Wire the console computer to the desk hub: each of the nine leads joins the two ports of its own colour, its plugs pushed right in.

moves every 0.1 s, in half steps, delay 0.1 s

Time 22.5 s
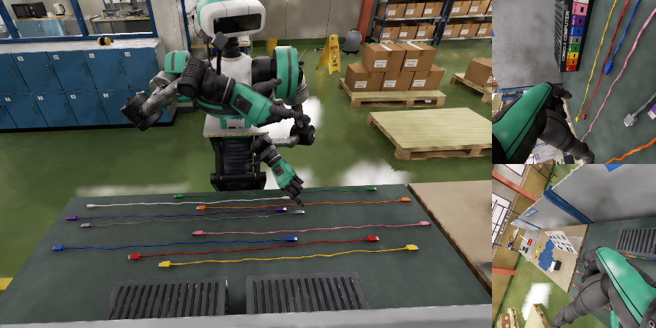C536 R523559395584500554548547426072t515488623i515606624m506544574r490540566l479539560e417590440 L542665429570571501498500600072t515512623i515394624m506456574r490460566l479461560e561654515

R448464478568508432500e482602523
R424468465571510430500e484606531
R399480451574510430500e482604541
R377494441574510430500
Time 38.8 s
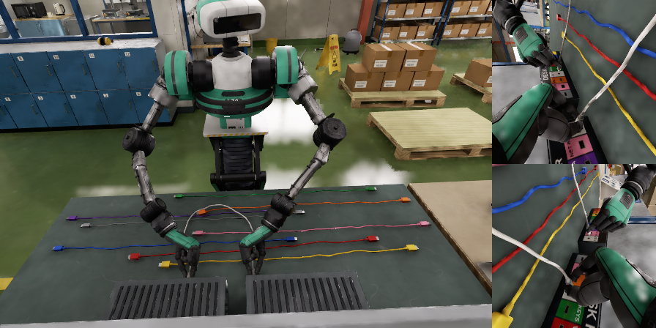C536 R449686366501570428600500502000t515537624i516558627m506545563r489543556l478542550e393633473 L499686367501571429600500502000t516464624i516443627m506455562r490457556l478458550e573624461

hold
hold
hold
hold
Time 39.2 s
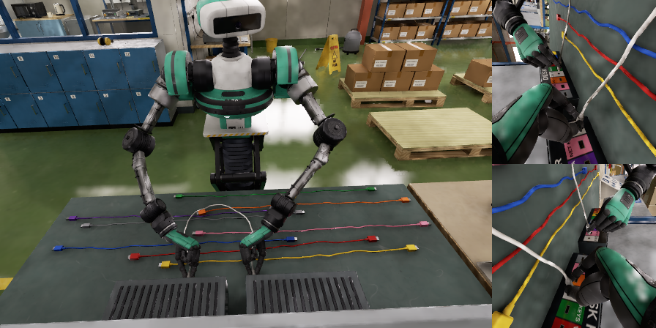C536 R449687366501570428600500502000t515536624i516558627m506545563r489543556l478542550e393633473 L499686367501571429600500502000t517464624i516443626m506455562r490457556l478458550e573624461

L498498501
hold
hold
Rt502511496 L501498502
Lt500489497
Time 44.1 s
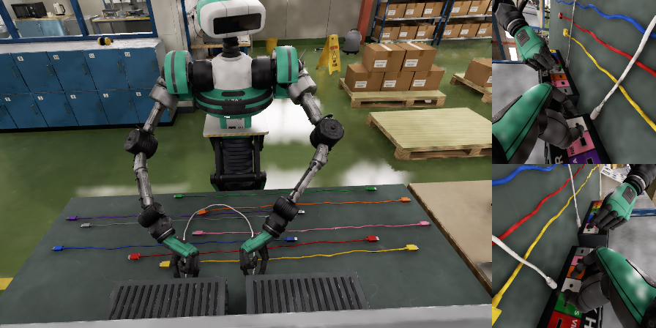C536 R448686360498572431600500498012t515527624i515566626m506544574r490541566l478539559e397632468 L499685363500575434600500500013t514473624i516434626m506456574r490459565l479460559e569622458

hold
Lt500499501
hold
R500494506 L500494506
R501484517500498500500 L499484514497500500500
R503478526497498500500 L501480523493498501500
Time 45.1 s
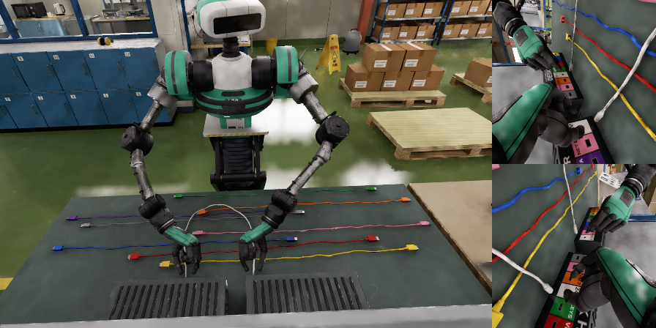C536 R449682366500571430600500501012t515528624i515566626m506544574r490541566l479539559e391631473 L499682368501571430600500501013t515472625i515433626m506456574r490459566l479460559e575622461

R502500499
hold
L500504503500502500500t501503500i500496500
L500514506498506501500
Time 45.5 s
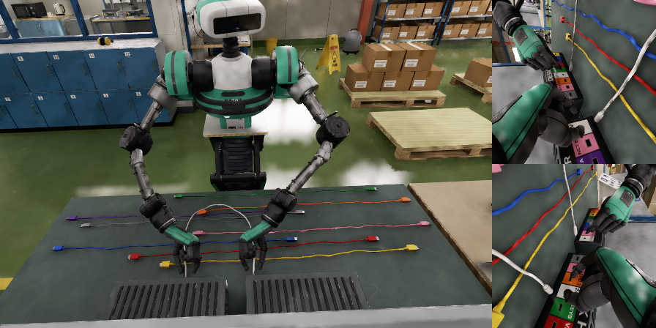C536 R449682367500571430600500501012t515528624i515566626m506544574r490541566l479539559e391631473 L499682368501571430600500501013t515472625i515433626m506456574r490459566l479460559e575622462

L500522506498508501500
L500524506500508500500t500501500
L501518504e499496496
hold
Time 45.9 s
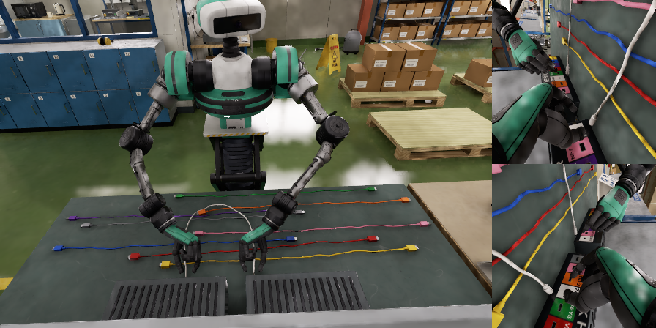C536 R449682367500571430600500501012t515528624i515566626m506544574r490541566l479539559e391631473 L499686369497571429600500496017t515475625i515429626m506456574r490459566l479460559e575622461

hold
hold
hold
L498516491
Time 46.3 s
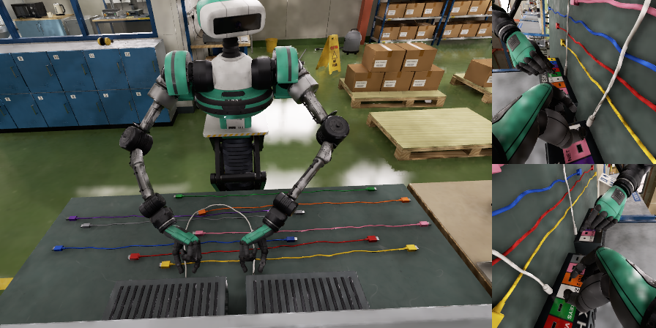C536 R449682367500571430600500501012t515528624i515566626m506544574r490541566l479539559e390631473 L499686370497571429600500496018t515475625i515429626m506456574r490459566l479460559e575622461

L497530481
L497534481
L498532486
L499526493
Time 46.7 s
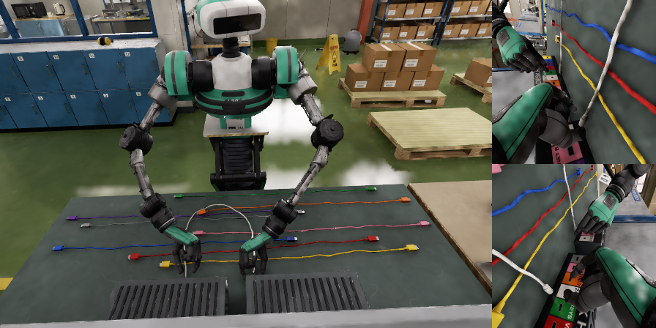C536 R449682367500571430600500501012t515528624i515566626m506544574r490541566l479539559e390631473 L498693366497571430600500496018t515475625i515429626m506456574r490459566l479460559e568625460

L502520499
L503514500
Li500501500
hold
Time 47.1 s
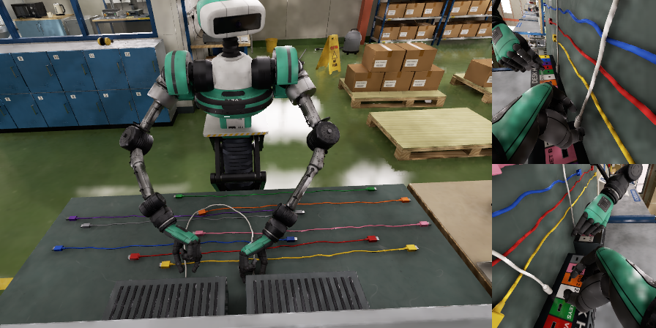C536 R449682367500571429600500501012t515528624i515566626m506544574r490541566l479539559e390631473 L498694366496570429600501496017t514475624i514429625m506456574r490459566l479460559e567627461

Lt502500500
L503510500t502496500i501503500
L503506503t502494500i501505500
L502502506502498499500
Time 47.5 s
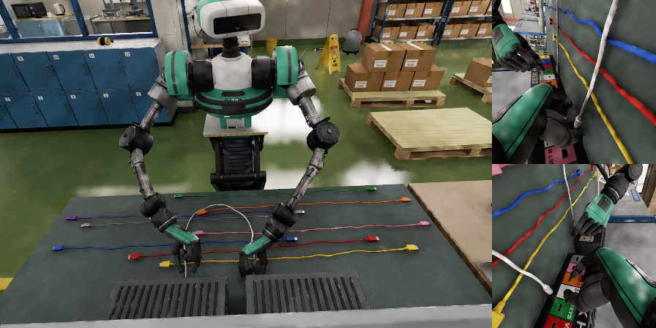C536 R449682367500571429600500501012t515528624i515566626m506544574r490541566l479539559e391631473 L498694366496570429600501496016t513474625i514430626m506456574r490459566l479460559e567627461

L502504506t502494500i501506500
L504508505t501495500i501506500
Lt501495500i501507500
Lt501495500i501509500
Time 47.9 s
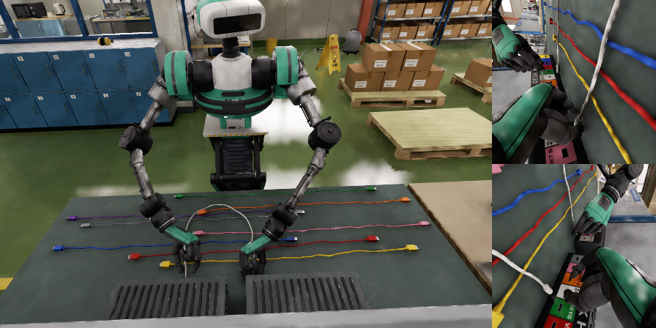C536 R449682367500571430600500501012t515528624i515566626m506544574r490541566l479539559e390631473 L498694366497570429600501497009t514468625i514433626m506456574r490459566l479460559e568626461

Lt501495500i501510499
Lt501495500i502511499
Lt501495500i502512499
Lt500495500i501511499
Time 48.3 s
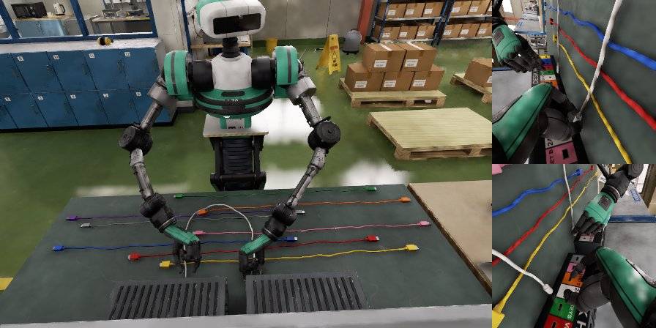C536 R449682367500571430600500501012t515528624i515566626m506544574r490541566l479539559e390631473 L497694366496570429600501496001t515463625i515438627m506456574r490459566l479460559e568627461

Lt501495498i502511497
Lt502489495i503516494m500500498r500500498l500500498
Lt502483493i504522491m500500497r500500497
Lm500500497l501500497
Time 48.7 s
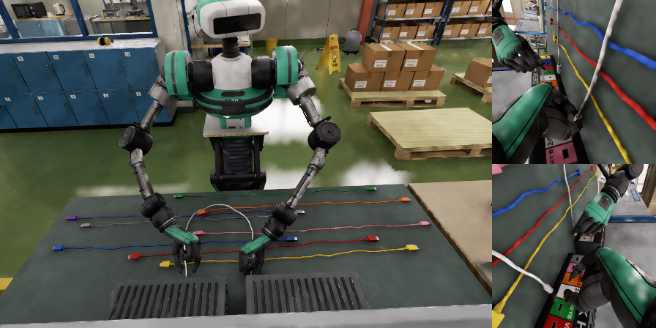C536 R449682367500571430600500501012t515528624i515566626m506544574r490541566l479539559e390631473 L497694366496570429600501496000t515461624i515440627m506456572r491459564l479460558e568627461

Li504522492m500500497r499500497
Lm500500497r499500497l501500498
L505504503t502485494i504520492m500500497r500500497l500500498
L505486509t501485495i503520493m500500497r500500497l500500498
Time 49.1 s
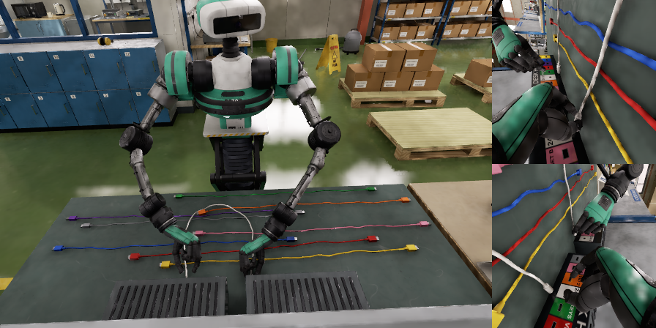C536 R449682367500571430600500501012t515528624i515566626m506544574r490541566l479539559e390631473 L498694366497570429600501497000t515461624i516440627m507456569r490460561l479460555e568626461

L503464519502498499500t501486495i503519493m500500497l500500498
L500444531500496500500t501489496i502515495m500500497r500499497l500499498
L499446533500496500500t501492498i502510497m500500497l500499498e542478512
L501474504500496500500m500499498e511488501
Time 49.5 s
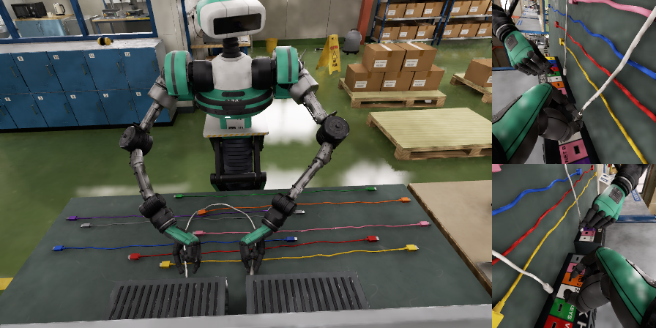C536 R449682366500571430600500501012t515528624i515566626m506544574r490541566l479539559e391631473 L498686371499570429600500499000t515463624i517441627m507456565r490459558l479460553e575622461

L500502482500496500500t501491497r500499499l500499499e487494487
L499510483t501491497i501509497
Lm500501501r500499501l500500501
hold
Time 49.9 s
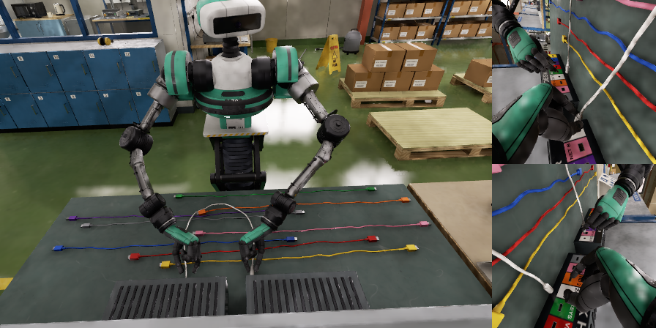C536 R449682366500571430600500501012t515528624i515566626m506544574r490541566l479539559e391631473 L498686369500570429600500501000t515463625i516441626m507455564r490458557l478459552e575620460

L501500502m500501502
L501500502
hold
L500500497t501490497i501511497
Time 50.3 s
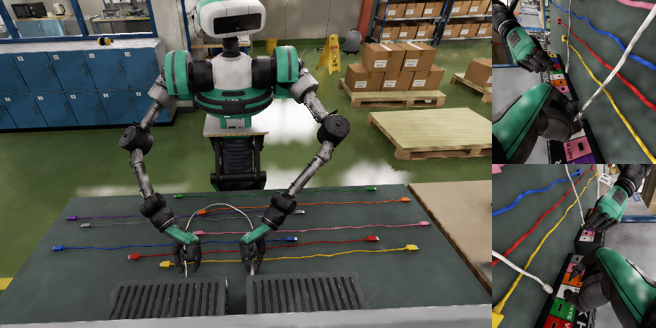C536 R449682367500571430600500501012t515528624i515566626m506544574r490541566l479539559e391631473 L499686369500570429600500501000t515463625i516441626m507456566r490458558l478459553e575620460

L501502486500496500500t501489496i501512496m500499498r499500499
L502500477500494500500l500499499
L501500483m500499498r500499498
L501500489
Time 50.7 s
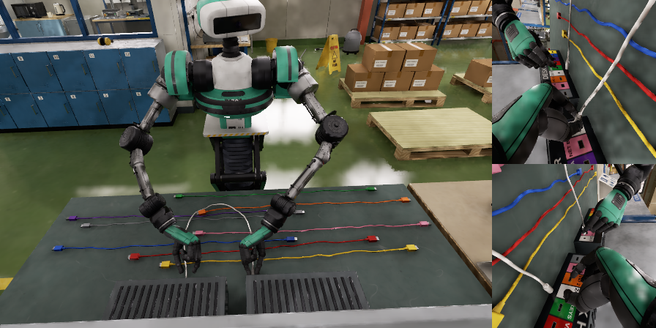C536 R449682367500571430600500501012t515528624i515566626m506544574r490541566l479539559e391631473 L499686366502571429600500503000t515463624i516441626m507455564r490457557l478458552e573620459

L501500492
L499498490
L502498490
L502500490
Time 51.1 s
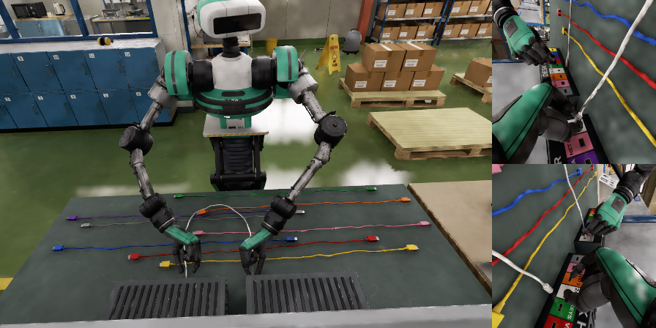C536 R449682367500571430600500501012t515528624i515566626m506544574r490541566l479539559e391631473 L499686364502570429600500503000t515463624i516441626m507455564r490457556l478458552e572620458

L502500493
L502500493
Lt501487496i502513496m500500499l501500499
R500500500 L500498494t501485495i503515495
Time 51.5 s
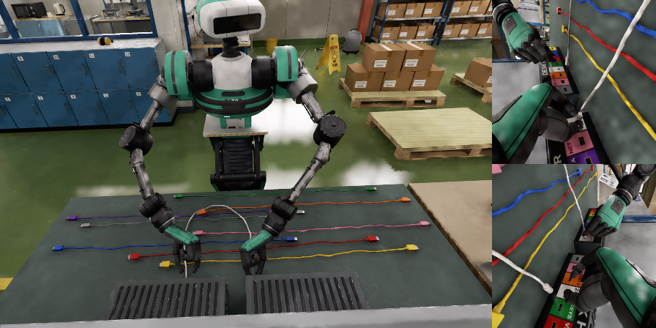C536 R449682367500571430600500501012t515528624i515566626m506544574r490541566l479539559e391631473 L499686363502571429600500503000t516463624i516441626m507455564r490457556l478458552e571619457

L503498495t501483494i503517494
L503500495t501482494i503520493
L502500493t501480492i503522491
Lt501479492i504523491
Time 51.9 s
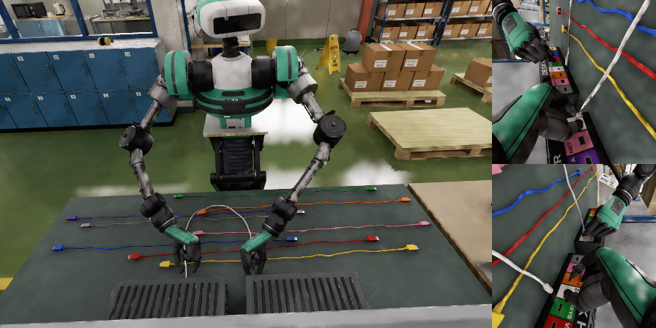C536 R449682367500571430600500501012t515528624i515566626m506544574r490541566l479539559e391631473 L499686363502571429600500503000t516462624i515441626m507455563r490457556l478458551e570619457

hold
L502498493
hold
hold
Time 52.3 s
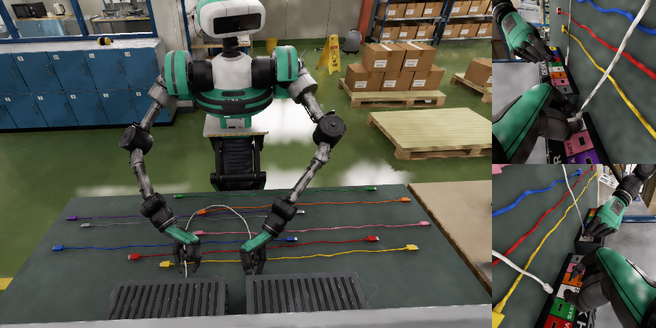C536 R449682367500571430600500501012t515528624i515566626m506544574r490541566l479539559e391631473 L499686363502571429600500503000t517462624i516441626m507455563r490457556l478458551e570619457

hold
L500498497t500486495i502515495
L500498500t500497499i501504499
L500500500t500501500i500499500
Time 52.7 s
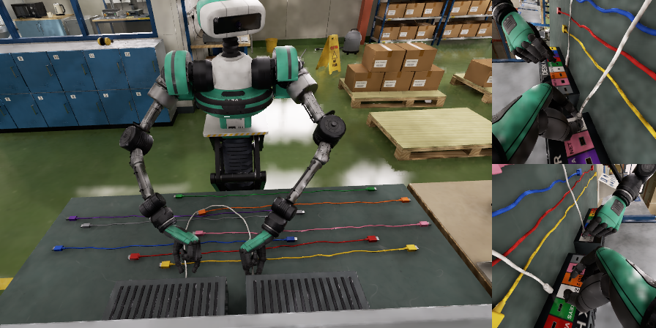C536 R449682367500571430600500501012t515528624i515566626m506544574r490541566l479539559e391631473 L499686363502571429600500503000t516462624i515441627m507455563r490457556l478458551e570619457

L499500498t500501500i500499500
Lt500502500i500498500
L500498503t500502500i500498500
L499490514t499508500i499494499m500502503r500502503l500502504
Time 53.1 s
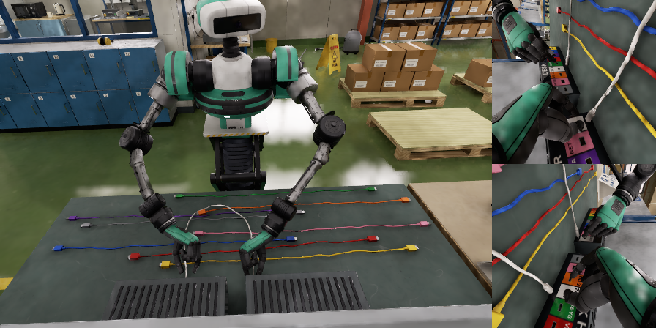C536 R449682367500571430600500501012t515528624i515566626m506544574r490541566l479539559e391631473 L499686363502570429600500503003t517465625i516438627m507455563r490457556l478458551e570619457

L499482524502502499500m500501503r500501503l500501503
L499478527502504499500t499505500i499497499m500501507r500502507l501502506
L498480525500504500500r500500504l500501504
L497488515r500500504l500500503
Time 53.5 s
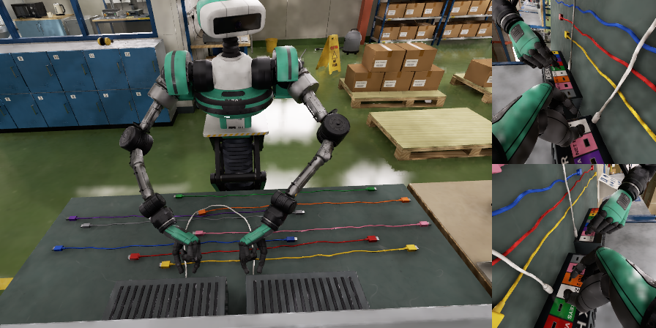C536 R449682367500571430600500501012t515528624i515566626m506544574r490541566l479539559e391631473 L499682367501571429600500501011t516471625i515434626m507457568r490459562l479460556e574619458

Li500501500m500500502r500500502l500500502
Lm499500502
Lm499500502r500500502
L501498504t500503500i500498500m500500502r500501502l500500501
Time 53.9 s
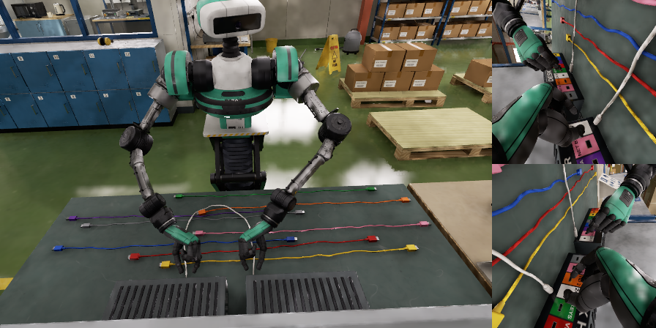C536 R449682367500571430600500501012t515528624i515566626m506544574r490541566l479539559e391631473 L498682368501571429600500501011t515471625i515434626m506457571r490459564l479461558e576619460

L499498527500496500500t500504500i500497500m500500502
L495496554502492499500m500500502
L493494582500486500500
L494494596500482500500
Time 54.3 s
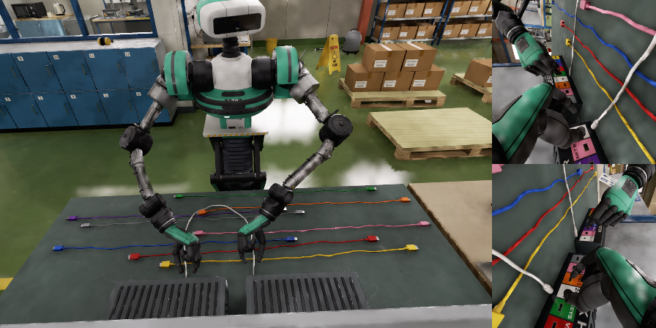C536 R449682367500571430600500501012t515528624i515566626m506544574r490541566l479539559e391631473 L498681376504571430600500505016t515475625i515432626m506457574r490460566l478461559e578622464

L495502600500482500500
L496512595500484500500
L498524575499488498500
L496526551499492498500
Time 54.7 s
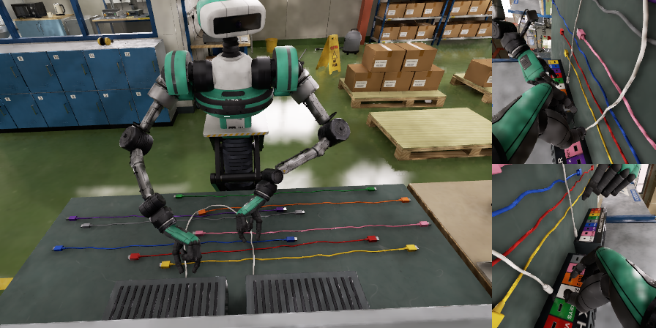C536 R449682367500571430600500501012t515528624i515566626m506544574r490541566l479539559e391631473 L498683398513571431598500518016t515475625i515431626m506457574r490460566l478461559e583635483

L496518527500496500500
hold
hold
hold
hold
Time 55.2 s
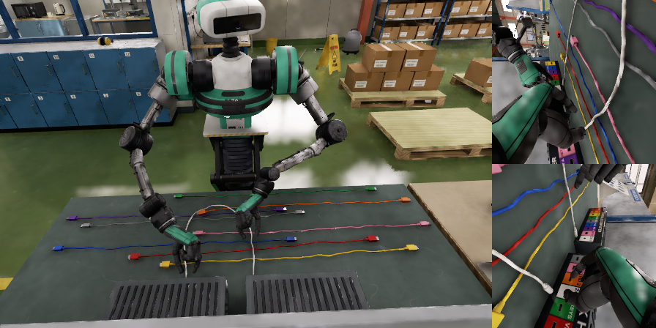C536 R449682367500571430600500501012t515528624i515566626m506544574r490541566l479539559e391631473 L497686402514571431598500520016t515475625i515431626m506457574r490460566l478461559e583637486

L501502507500508500500t500496500i500503500
L503506513500516500500t500491498i501508498r500500499
L506508516500522500500t500497500i500503500r499500500
L505510519500526500500t501492498i501508498m500500499r500500499
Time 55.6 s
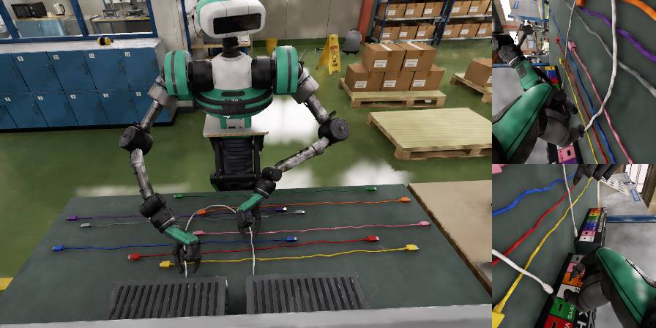C536 R449682367500571430600500501012t515528624i515566626m506544574r490541566l479539559e391631473 L498687404507571430599500510008t515469624i516437625m506457574r490460566l478461559e586634485

L507510520500528500500t501485495i502515495m500500497r500500497l501500498
L508512519500526500500t499503501i499498501m500499501r500500501l501500500
L506520513500518500500t499508502r500500501
L504528507501510502500m500500502
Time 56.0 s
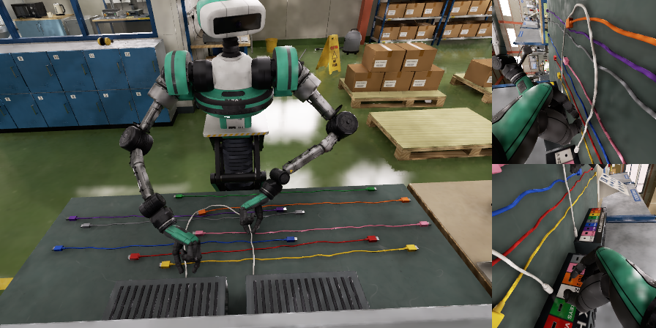C536 R449682367500571430600500501012t515528624i515566626m506544574r490541566l479539559e391631473 L498689407496570429600499494001t515465623i516441624m506457573r490460565l479461559e591628483

L501530504
L498524501
L498516501
hold
